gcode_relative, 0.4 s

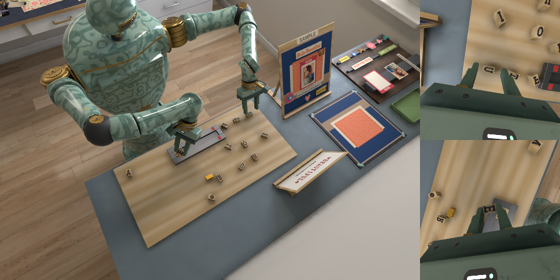R 517 -19 105, 18 -42 -89, -91 -42 1, 29. L 522 363 67, 38 -6 -92, -15 -99 0, 50. Base. Camera 870 -184 913, -35 31 -88, 62 79 3

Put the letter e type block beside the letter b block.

T1 G91 G1 X-20.0 Y31.6 Z-9.6 A0.2 B-0.2 C-17.1 S1.5
